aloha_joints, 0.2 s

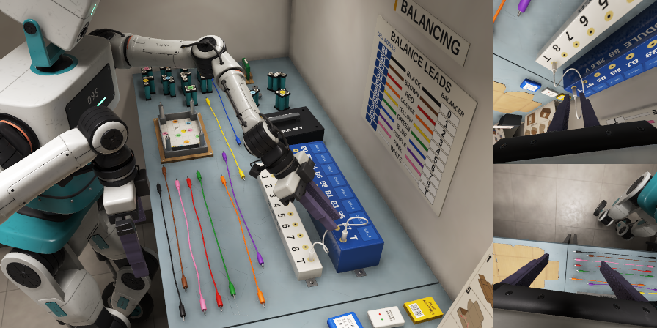R joints 126 67 -99 116 -69 102 -155, 379 -300 273, 8 4 -100, -42 91 0, 128. L joints 97 1 -110 59 65 -54 67, 719 -18 140, 69 -6 -73, 10 99 1, 24. Torso joints 356. Base. Camera 730 -879 982, -19 75 -63, 97 25 0
[1.687, 0.018, -1.914, 1.035, 1.135, -0.936, 1.173, 0.19, 2.201, 1.172, -1.721, 2.017, -1.197, 1.774, -2.704, 1.00, 0.356, 0.000, 0.000, 0.000]

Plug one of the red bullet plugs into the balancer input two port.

[1.761, 0.072, -1.872, 1.161, 1.162, -1.018, 1.186, 0.19, 2.201, 1.172, -1.721, 2.017, -1.198, 1.774, -2.703, 1.00, 0.356, 0.000, 0.000, 0.000]
